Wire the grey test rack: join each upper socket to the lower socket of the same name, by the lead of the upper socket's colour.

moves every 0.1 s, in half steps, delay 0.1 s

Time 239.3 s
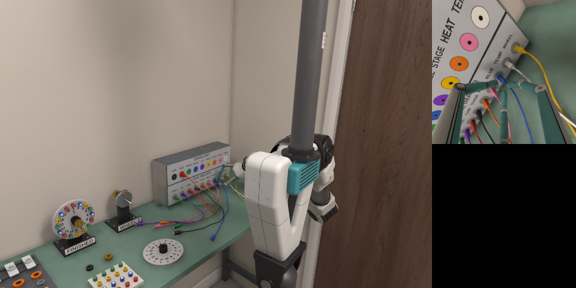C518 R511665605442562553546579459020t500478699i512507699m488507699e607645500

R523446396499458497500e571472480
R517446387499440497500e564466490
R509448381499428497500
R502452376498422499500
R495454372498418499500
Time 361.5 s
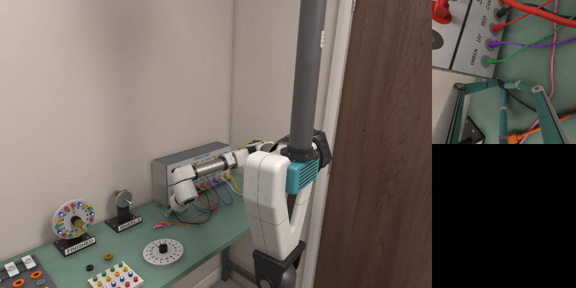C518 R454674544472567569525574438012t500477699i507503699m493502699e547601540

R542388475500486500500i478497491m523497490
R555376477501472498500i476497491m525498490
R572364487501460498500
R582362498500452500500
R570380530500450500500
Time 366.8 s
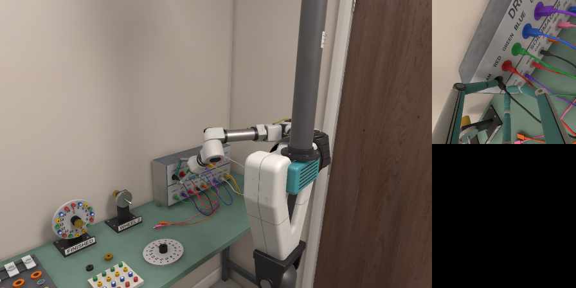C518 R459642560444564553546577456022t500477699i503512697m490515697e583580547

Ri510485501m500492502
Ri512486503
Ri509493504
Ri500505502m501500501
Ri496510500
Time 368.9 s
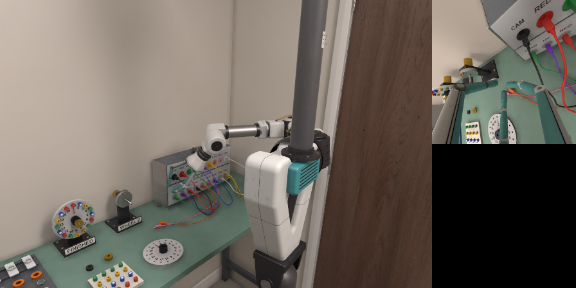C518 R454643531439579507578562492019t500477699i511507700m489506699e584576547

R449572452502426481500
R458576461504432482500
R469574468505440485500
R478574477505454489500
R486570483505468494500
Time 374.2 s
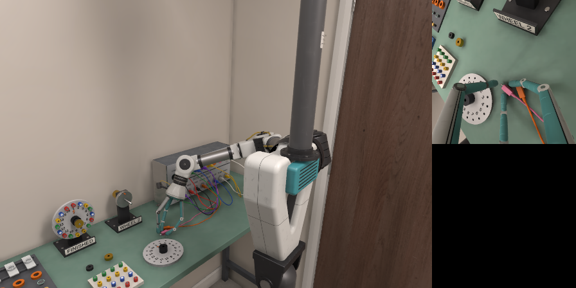C518 R448676506469588465558547566028t500477699i517510700m483510700e557593544

R529474522496510505500
R532482521491522509500
R532488521487530514500
R532494517485536517500
R530496516484540521500
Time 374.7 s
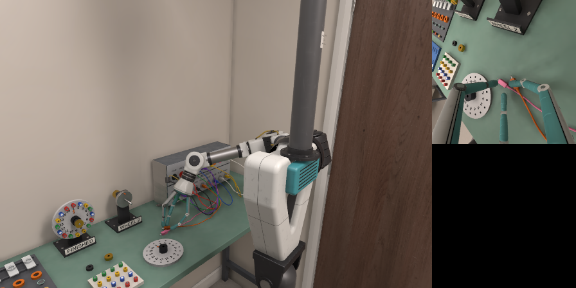C518 R453673510460585465563553557028t500477699i517510700m483510700e566592545

R530498516486540522500
R530498516486542522500
R531498514487542523500
R529498513489540524500
R527498513491534520500
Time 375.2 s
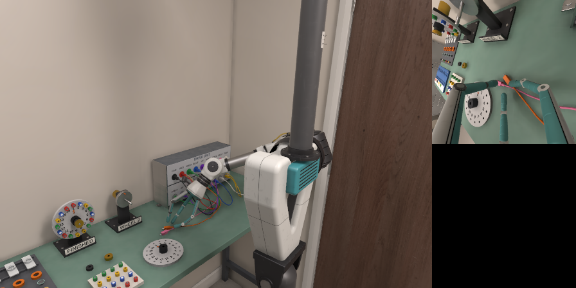C518 R458672515437573472566569530028t500477699i517510700m483510700e588594544

R524496511495524515500
R515496507496516509500
R508498502
hold
hold
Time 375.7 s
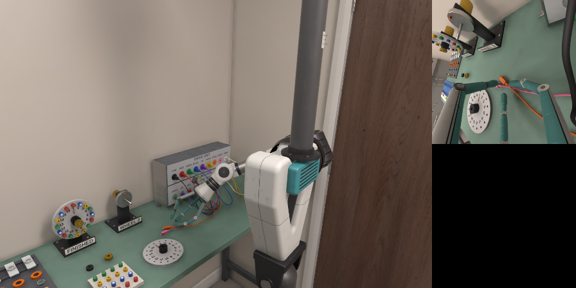C518 R460672517430567478564574520028t500477699i517510700m483510700e595594542

hold
Ri494497500m506497500
hold
Ri495497500
hold
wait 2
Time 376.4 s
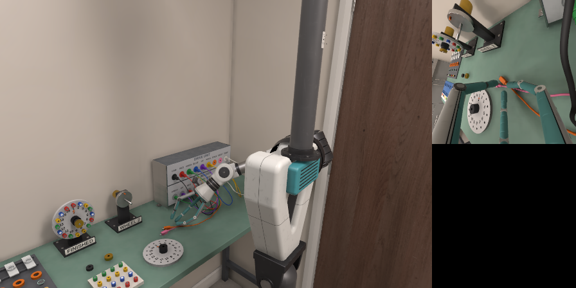C518 R460672517429567478564574520020t500477699i511507700m488507700e595594542

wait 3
R488498492502496501500
R475502488502494501500
R461508484501492503500
R455512484499490502500
R460516486
R470518488500496500500
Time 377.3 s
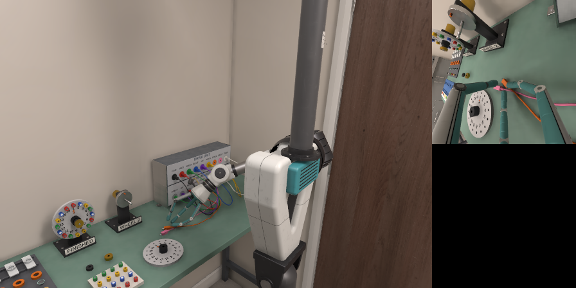C518 R455673515430567475563574523020t500477699i511507700m488507700e590597543

R482518492
R490516493
R496512494
R498506495
R496494500500504500500i499501499m501501500
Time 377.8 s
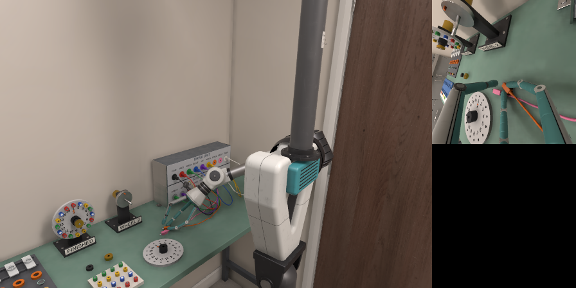C518 R451677514430567474562575524020t500477699i512506700m488506699e586600542

R491486505500512500500i498502499e495482506
R483484512500522500500m502503500
R475486521502530501500i497501499m502502500
R473492525501534498500i496500499m503501500
R471496524500534500500i496498499m503498499
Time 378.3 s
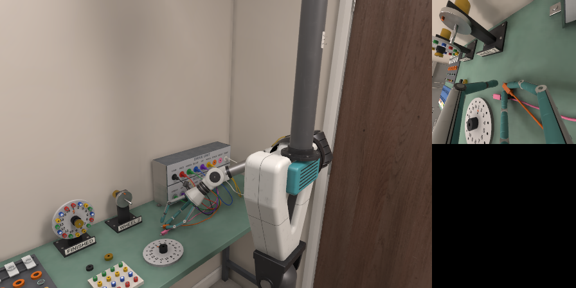C518 R449676517428567481564575518021t500477699i512508699m488508700e584597544

R477504520500530500500i496497500m503496499
R483508514500522500500i496495500m504494498
R490506508
hold
hold
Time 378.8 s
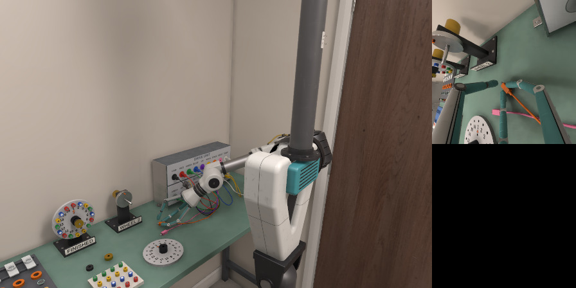C518 R444677522426567494566575506018t500477699i511504700m488504699e580596544

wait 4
R501498494
hold
hold
hold
Ri507504500m493504500
Ri513507500m487507500
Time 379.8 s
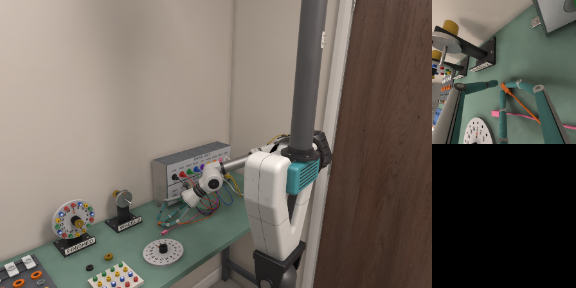C518 R444677522426567494567574505018t500477699i511504700m488504699e579596544

Ri512507499m488507499
Ri505504500m496504500
Ri497500500m504500500
Ri495499500
Rm504499500
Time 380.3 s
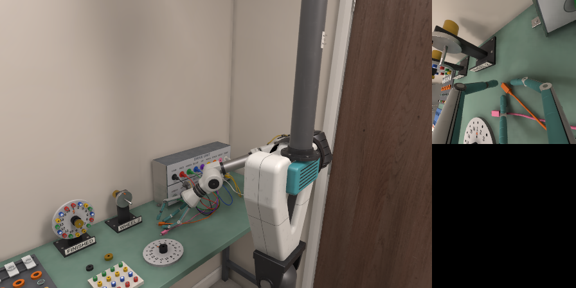C518 R444677522426567494567574505033t500477699i520511700m480510699e579596544

hold
Ri499500500
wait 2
R508486497
R515472496501500498500
R528466497502500492500
R538468498502502486500
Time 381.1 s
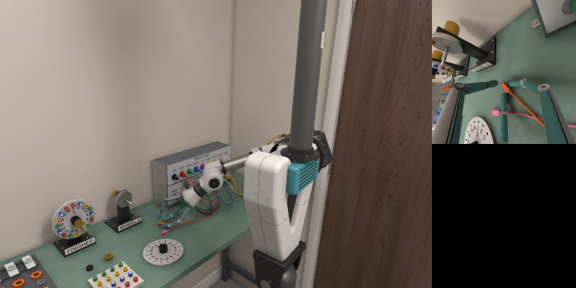C518 R446675522426567494567574505029t500477699i518510700m482510699e581595545

R541478497501502483500
R536484499501500483500
R526492496
hold
R506498496501500498500
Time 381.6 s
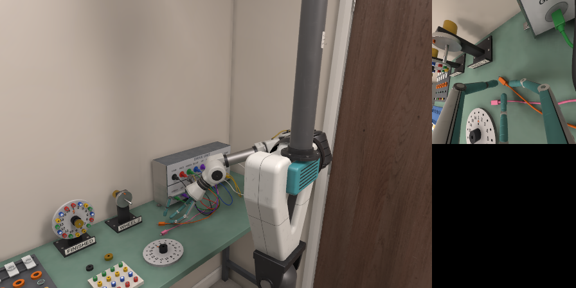C518 R453672523433574495573568505029t500477699i518510700m482510699e584591545

R502498496
Re502492501
hold
hold
R500498496
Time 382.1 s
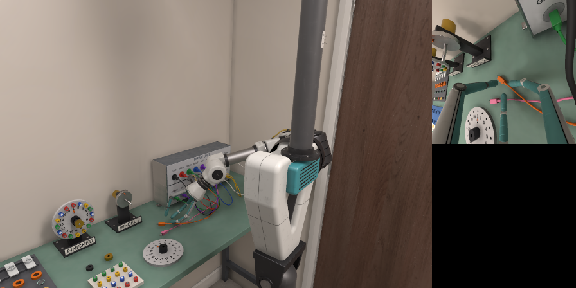C518 R453672523433574496574567505029t500477699i518510700m482510699e584590545

Ri494497500m507497500
hold
hold
hold
hold
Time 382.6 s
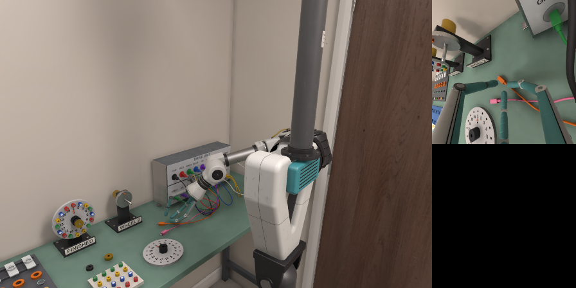C518 R453672523433574496574567505020t500477699i512507700m489507699e584590545

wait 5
R493506497499500506500
R486516496499500513500
R480524495499502517500
R480526495499502517500
R481526493
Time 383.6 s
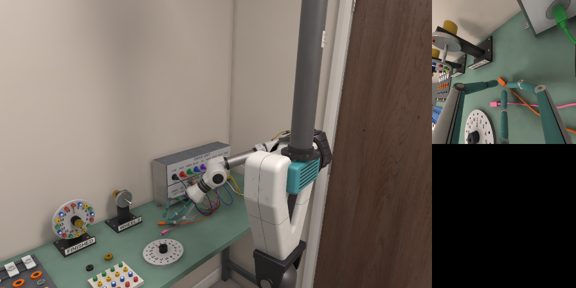C518 R451674523429570495570572505020t500477699i512507700m489507699e584592545

R485524493
R486518496
R488512497
R491504496
Rm499500501
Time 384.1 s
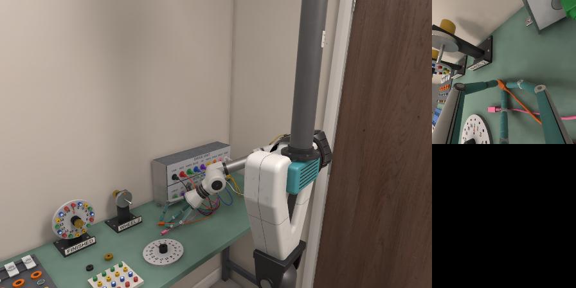C518 R448678522426567495567574504019t500477699i511506699m489506699e582596544

hold
Ri501503501m498501502
Ri501504501m497503502
Ri501505501m497504502
Ri491498499m508498499
Ri490498499m511497498
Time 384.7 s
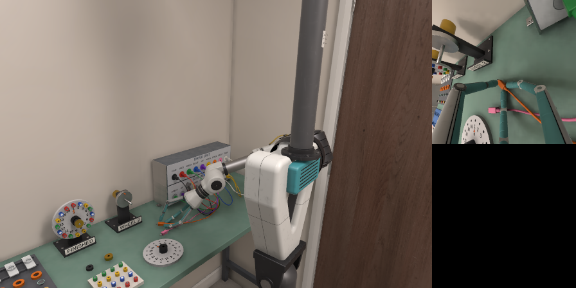C518 R447678522426567495567574504019t500477699i511506699m489506700e581596544

Ri490497499m513497497
Ri489496497m515496495
Ri487495496m516497494
Ri485495494m516497494
hold
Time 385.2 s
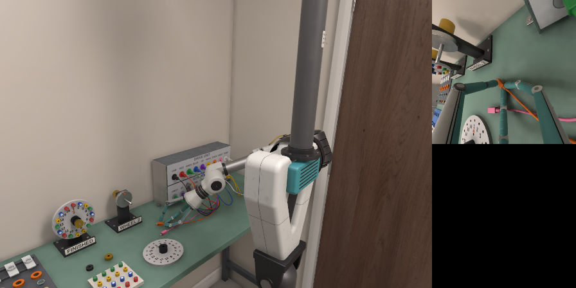C518 R447679522426567495567574504012t500477699i508502700m493503699e581596544

hold
hold
hold
R505482489i491499496m508499497
R512464479i486499494m511498495
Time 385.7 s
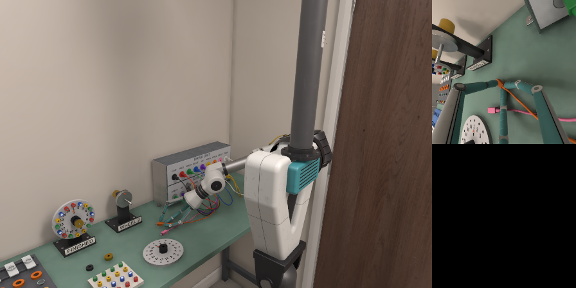C518 R447678522426567495567574504012t500477699i508502700m493502699e581596544

R526442463i482498492m515497493
R542432447i478498491m518497492
R567436425i475497490m522497491e563472498
R595450409i475498490m525497490
R620472406
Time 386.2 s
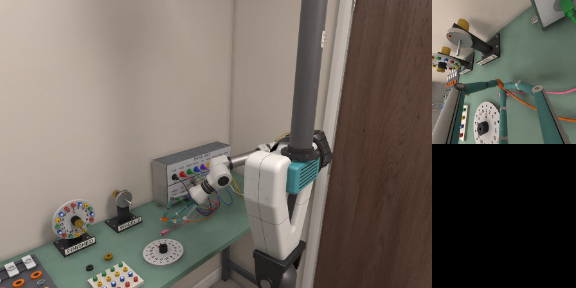C518 R455668514426567496567574504012t500477699i506502698m492502698e588593544

R639490414
R652498438
R661500462
R665500490
R666498512
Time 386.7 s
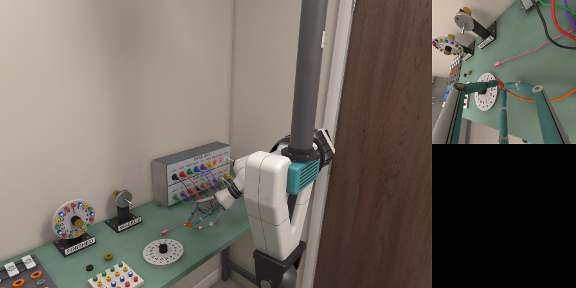C518 R487666501426567496567574504012t500477699i506502698m493502698e616584536

R661498532500502500500
R654496549500508500500
R646494565499520502500e601384410
R640492580501530503500
R625482597501540503500
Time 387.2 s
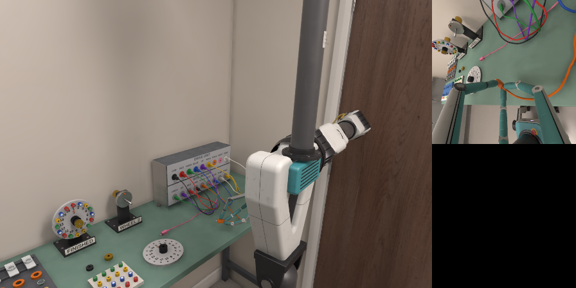C518 R515666510426567499567574500012t500477699i506502698m493502698e637565523

R606470608501544503500
R579454620501546503500
R554442631502546501500
R530428637502546501500
R514420638501546503500e525490461
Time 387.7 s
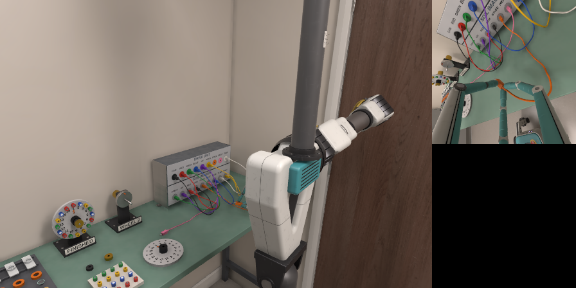C518 R534657539429566524562575479012t500477699i506502698m493502698e648547507

R496414637503546503500e528522469
R486412637503546503500e524554482
R474416638503546503500e507568510
R464424642504546502500
R451440645502542501500
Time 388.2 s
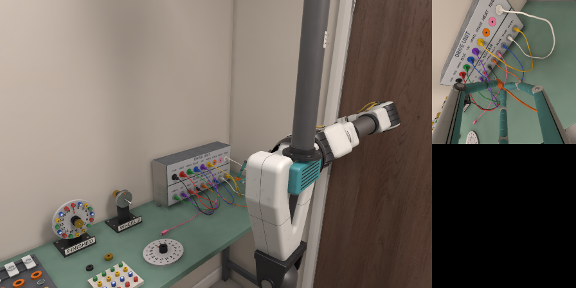C518 R533643565437564543553577463012t500477699i506503698m493502698e652552503

R439456648502538501500
R424480646502526501500
R417500638
R419516615
R430526589502504501500
